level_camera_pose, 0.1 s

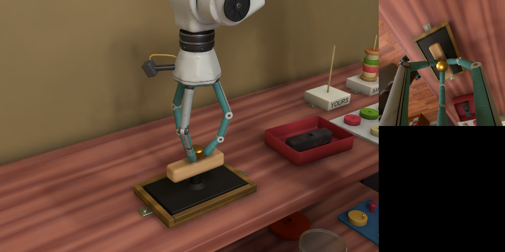R 11 432 752, 0 100 0, 36 0 93, 26, tips 0 -19 199, 18 10 200, -16 11 199. Camera 526, 0 45 89, 100 0 0
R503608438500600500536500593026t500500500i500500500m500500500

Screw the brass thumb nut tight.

R503608438500600500547500588013t500499500i501500500m500501500
